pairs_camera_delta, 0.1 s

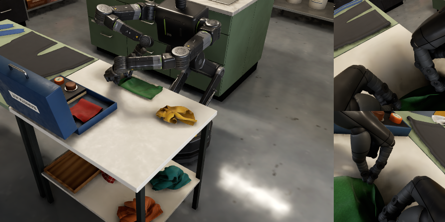R -224 -207 1934, -4 91 41, -100 0 -9, 0, tips 15 40 125, 22 46 124, 6 50 125, -10 40 59, -21 40 54. L -280 -165 1877, 10 63 77, 77 44 -46, 0, tips 16 -44 125, 25 -49 125, 7 -48 124, -10 -40 59, -21 -39 54. Base. Camera 1044, 3 -79 -61

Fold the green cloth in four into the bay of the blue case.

R: position x=+0 y=+2 z=+2 rotation rx=+0.2 ry=+0.1 rz=-0.1 thumb thumb_x=+3 thumb_y=+23 thumb_z=-9 index index_x=-2 index_y=-9 index_z=-4 middle middle_x=-1 middle_y=-10 middle_z=-5 ring ring_x=+0 ring_y=+1 ring_z=-2 little little_x=+0 little_y=+0 little_z=-1 | L: position x=+1 y=-4 z=-4 rotation rx=+0.4 ry=-0.3 rz=+0.5 grip=+14 thumb thumb_x=-1 thumb_y=+18 thumb_z=+0 index index_x=+0 index_y=-18 index_z=+1 middle middle_x=+0 middle_y=-20 middle_z=+1 ring ring_x=-1 ring_y=-1 ring_z=+5 little little_x=+0 little_y=+0 little_z=+2 | base forward=+0 left=+0 turn_left=+0.0
